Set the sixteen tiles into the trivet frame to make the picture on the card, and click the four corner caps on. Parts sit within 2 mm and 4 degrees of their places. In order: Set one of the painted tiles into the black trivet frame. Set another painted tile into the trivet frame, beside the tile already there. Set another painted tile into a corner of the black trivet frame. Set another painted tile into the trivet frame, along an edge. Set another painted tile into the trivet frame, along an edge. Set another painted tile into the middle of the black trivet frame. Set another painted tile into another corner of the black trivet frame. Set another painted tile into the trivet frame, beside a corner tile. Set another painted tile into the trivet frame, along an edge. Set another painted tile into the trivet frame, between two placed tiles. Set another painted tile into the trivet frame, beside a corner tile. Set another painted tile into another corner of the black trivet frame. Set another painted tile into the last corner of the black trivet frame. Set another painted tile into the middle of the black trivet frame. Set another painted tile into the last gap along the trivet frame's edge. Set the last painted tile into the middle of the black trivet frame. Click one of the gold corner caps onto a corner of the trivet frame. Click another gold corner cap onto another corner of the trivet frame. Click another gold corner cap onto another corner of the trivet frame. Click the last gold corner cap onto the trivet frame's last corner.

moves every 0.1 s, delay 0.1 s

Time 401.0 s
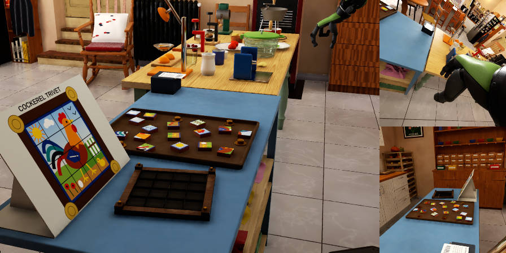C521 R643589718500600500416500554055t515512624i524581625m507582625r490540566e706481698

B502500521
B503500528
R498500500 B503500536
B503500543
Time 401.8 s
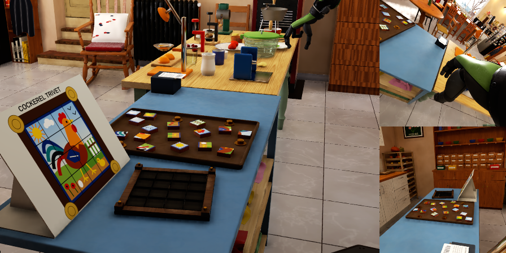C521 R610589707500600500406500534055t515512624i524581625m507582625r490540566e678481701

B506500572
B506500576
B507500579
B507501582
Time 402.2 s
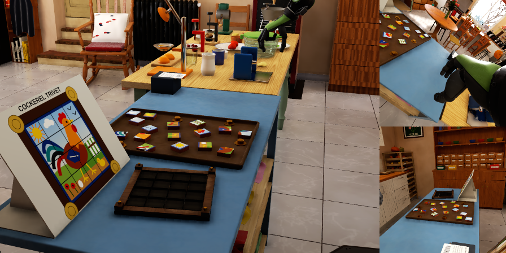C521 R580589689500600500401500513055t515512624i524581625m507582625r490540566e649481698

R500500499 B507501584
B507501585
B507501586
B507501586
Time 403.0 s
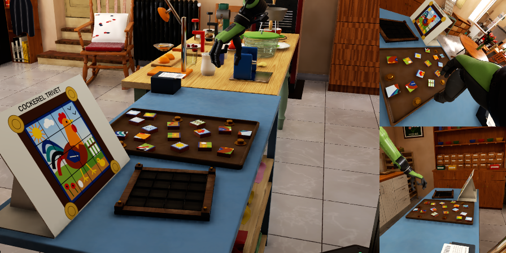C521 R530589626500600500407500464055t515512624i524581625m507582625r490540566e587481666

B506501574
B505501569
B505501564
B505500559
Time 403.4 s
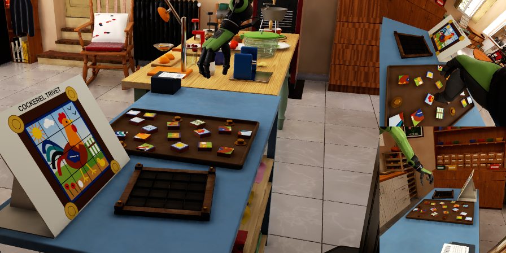C521 R520589592500600500416500445055t515512624i524581625m507582625r490540566e566481643

B505500554
B504500547
R500500501 B503500540
B502500533
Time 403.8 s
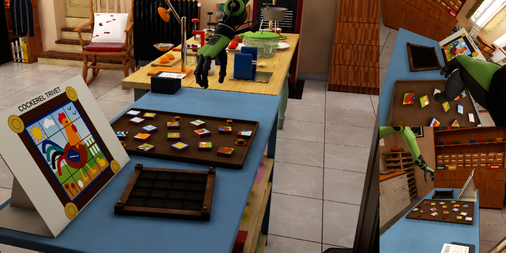C521 R517589568500600500426500433055t515512624i524581625m507582625r490540566e554481624

B502500526
B501500518
R500500501 B501500510
hold
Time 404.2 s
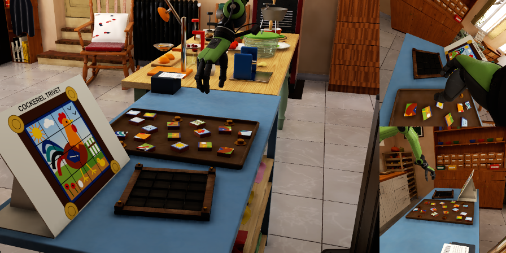C521 R517589557500600500431500428055t515512624i524581625m507582625r490540566e549481614

hold
hold
R503507513498504500500
R505515526496509500500
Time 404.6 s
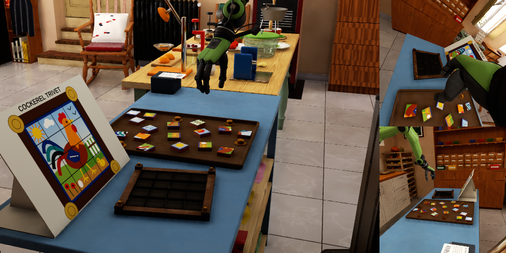C521 R517589557500600500431500428055t515512624i524581625m507582625r490540566e549481614

R509524539495514500500
R512530547495518500500
R515535549496520500500
R514535547498522501500
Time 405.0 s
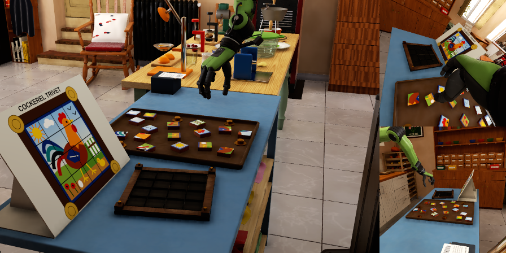C521 R521601574499600493416495446055t515512624i524581625m507582625r490540566e557496633

R513536545500523501500
R512538545501523501500
R511539544502524500500
R512540541504524499500
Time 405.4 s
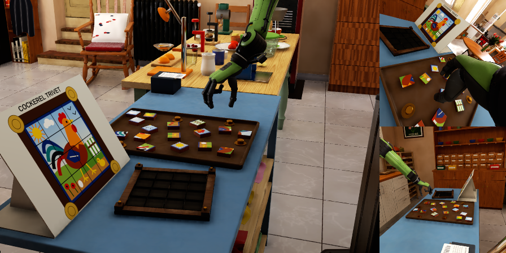C521 R526616593495600493403494476055t515512624i523581625m507582625r490540566e577518650

R513535532504521499500
R512528522504516498500
R507516512502509499500
hold
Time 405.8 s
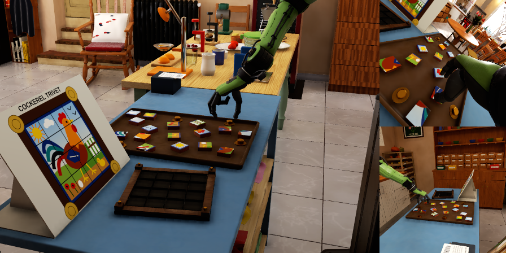C521 R531630606497600499400497503055t515512624i523581625m507582625r490540566e593537653

hold
hold
R500504506501501500500
R501508512501501499500
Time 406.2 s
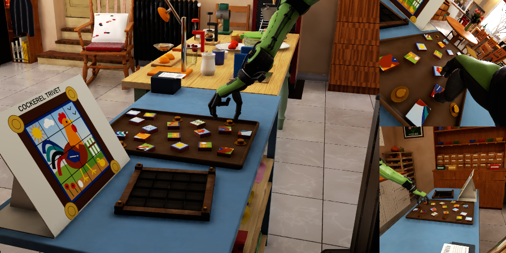C521 R531631607497600499400497505055t515512624i523581625m507582625r490540566e595538652

R501513512500501499500
R500517510500501499500
R499520506
R499520502500501499500
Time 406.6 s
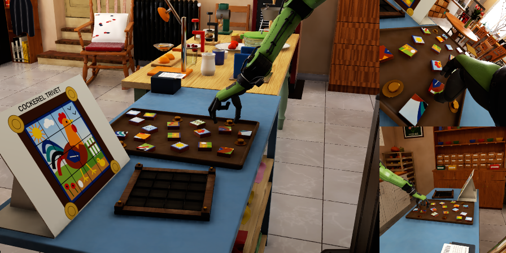C521 R532637612499600500400499506055t515512624i523581625m507582625r490540566e597541652

R500517499
R500513499
R499507500
R499502500
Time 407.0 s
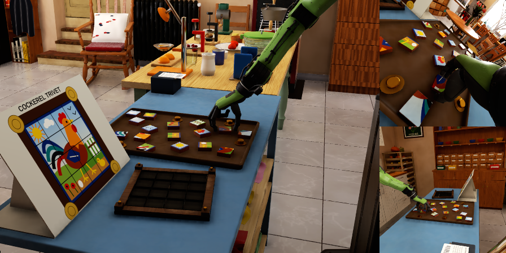C521 R532644612499600500400499507055t515512624i523581625m507582625r490540566e601549648

hold
hold
Rt500506500i500495500m500495500
hold
R500500500i500495500m500495500
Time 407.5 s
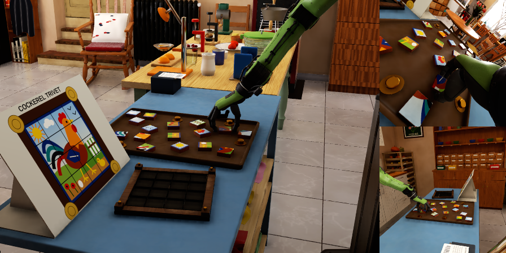C521 R532644612499600500400499507050t515514624i523579625m507579625r490540566e601550647

Rt500504500i500495500m500495500
Rt500504500i500495500m500495500
Ri500495500m500495500
Rt500502500i500499500m500499500
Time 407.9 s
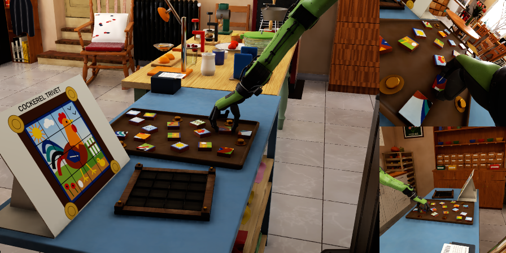C521 R531644612499600500400499507041t515517624i524574626m507574626r490540566e601550647

Rt501507499i500498499m500498499r500500498
Rt501512498i500496499m500496498r500500497
hold
Rt501512498i499494499m499494498r500500497
Rr500500497
hold
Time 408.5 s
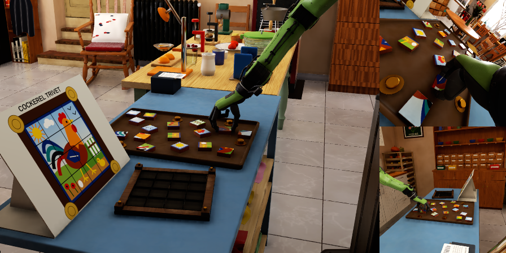C521 R531644612499600500400499507040t515519624i524574625m506574625r490540562e601550647

Rm500494499r500500497
R500488500
R500468500500500501500r500501497
R498464498500504502500
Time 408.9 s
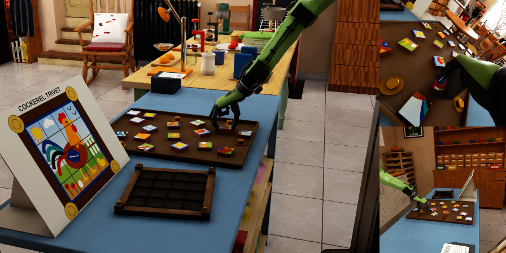C521 R532642612499600500400499507040t515519624i523574625m506574625r490540559e601548648

R495479494499511502500
R491492490498519503500t500512498r500501499
R487496486497526504500
R487496484496530503500
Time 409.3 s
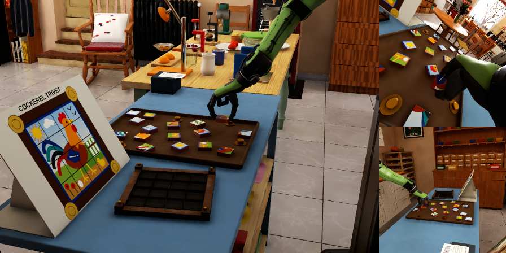C521 R528632609495600499404495527040t515519624i523574625m506574625r490542557e596542650

R489497484496531502500r500501499
R491497484496531501500
R492497484496531501500
R492497484497531500500
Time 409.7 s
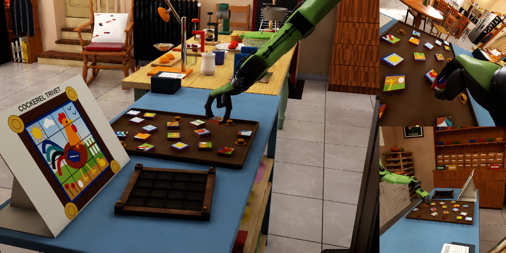C521 R524631602490599496426495567040t515519624i523574625m506574625r490543556e597556639

R492498484497531499500
R492499483497531499500
R493500483497531498500
R494501483498531497500
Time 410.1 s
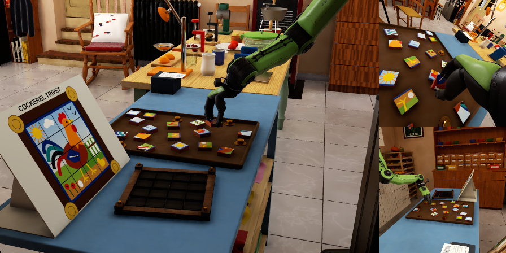C521 R520631595489599496464500593040t515519624i523574625m506574625r490543556e592566622

R494501482499531497500
R497502481500531496500
R501503480501530495500
R505503481502527495500
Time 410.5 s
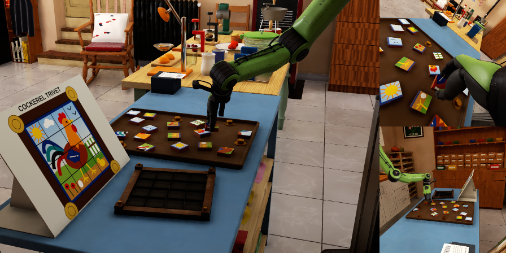C521 R519632587493600499509502600040t515519624i523574625m506574625r490543556e583568601

R507502483503522495500
R507501488503515496500
R504500494
hold
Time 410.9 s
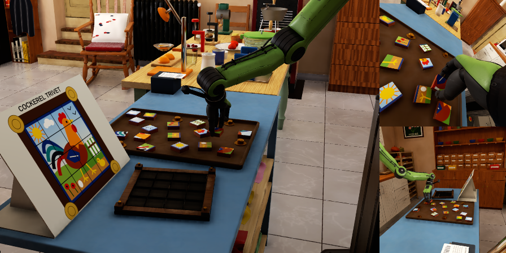C521 R521633581500600503536497593040t515519624i523574625m506574625r490543556e576565586

hold
R500499500500500500500
R499499500 B503500503
B513500510
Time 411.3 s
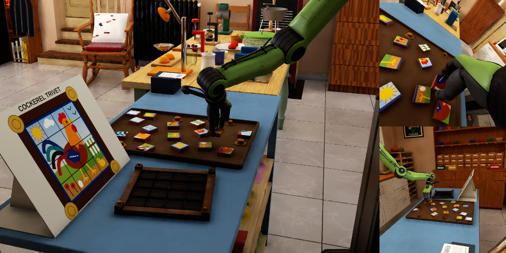C521 R521633581500600504537497593040t515519624i523574625m506574625r490543556e576565586

B527500520
B541501529
R498502496 B552502537
B559502542
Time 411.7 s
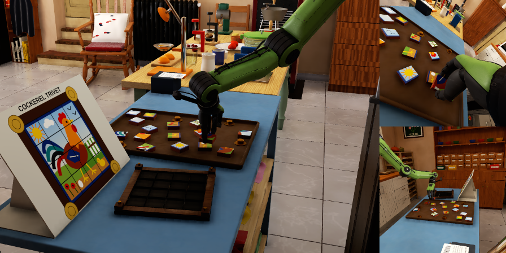C521 R512632562499600503531497595040t515519624i523574625m506574625r490543556e568565573

B562502542
B561502543
B557502541
R501499500 B549502535
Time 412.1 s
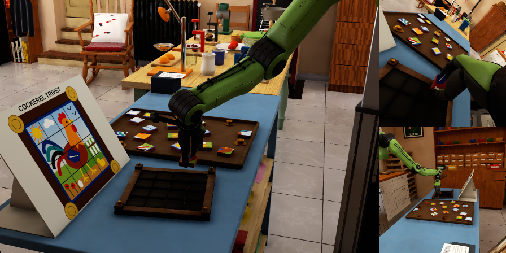C521 R498633522499600504518497598040t515519624i523574625m506574625r490543556e552565541

B538501527
B525501516
R501499504 B511500507
hold
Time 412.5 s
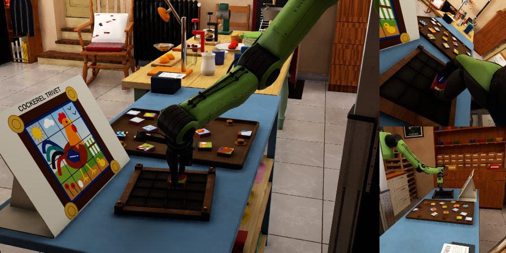C521 R492633498499600504511496599040t515519624i523574625m506574625r490543556e543565518

hold
hold
hold
hold
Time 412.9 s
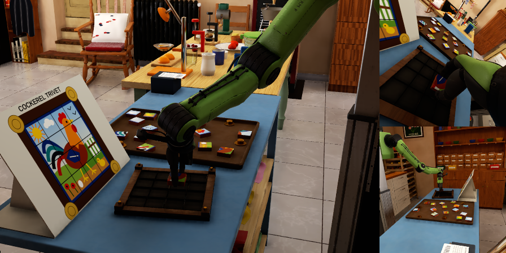C521 R492633500499600503511497599040t515519624i523574625m506574625r490543556e543565518

hold
R501499501
hold
hold
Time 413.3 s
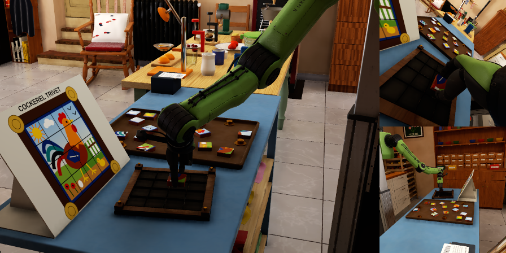C521 R492633499499600503511497599040t515519624i523574625m506574625r490543556e543565518

hold
R500504499
R500509499499501499500
R499512499
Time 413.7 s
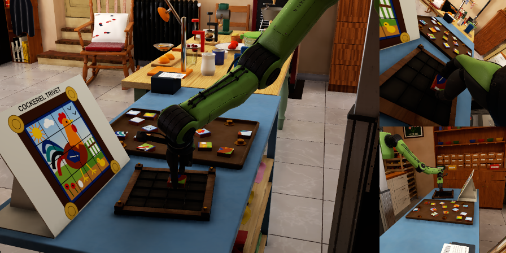C521 R492633499499600503511497599040t515519624i523574625m506574625r490543556e543565517

R499513500499501499500
R500514500499500500500
R500512499498500500500
R500509500
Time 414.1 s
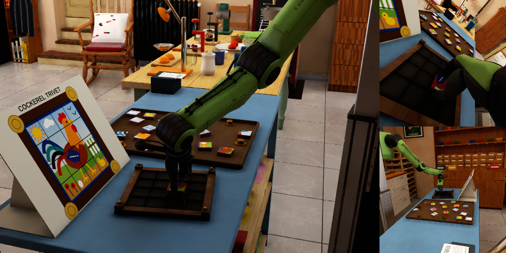C521 R492640499500600501513499599040t515519624i523574625m506574625r490543556e543564514

R500506500
hold
hold
hold
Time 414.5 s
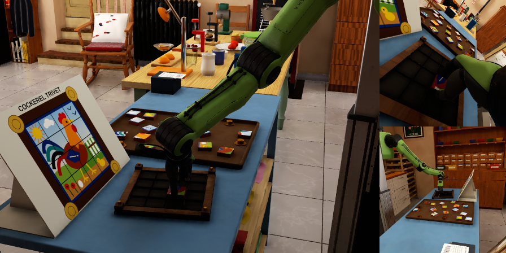C521 R492642499501600500513500599040t515519624i523574625m506574625r490543556e542563513

R500501500t500506499i500497500m500497499
R500501500500500500500t499500500i500499500m500499500
Rt500499500i500502500m500502500
Rt500497500i500503500m500503500
R500499500t500497500i500504500m500504500
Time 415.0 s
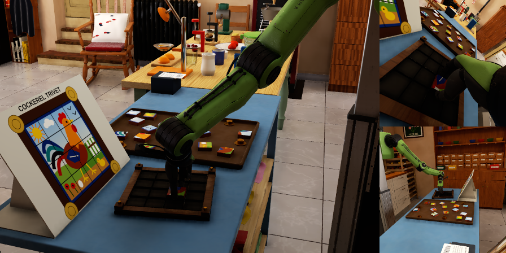C521 R492642499501600500513500599042t514517624i523574625m506575625r490543556e542563512

R500495499t500494500i500506500m500506500r500499502
R500481499502499501500t500496500r500499505
R500470501503498501500r500499505
R495477509503496500500r500499506
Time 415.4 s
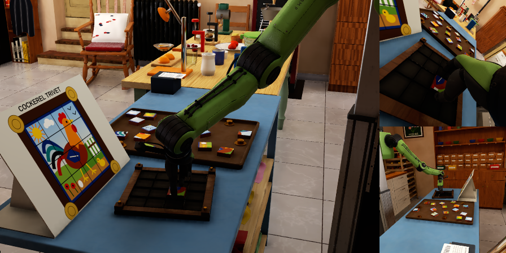C521 R492641499501600501513499599051t514513624i523580625m506580625r490542557e543564514

R488490517502494500500r500499505
R486499521501493500500r500499504
R488503520501493501500
R493502512r500500501
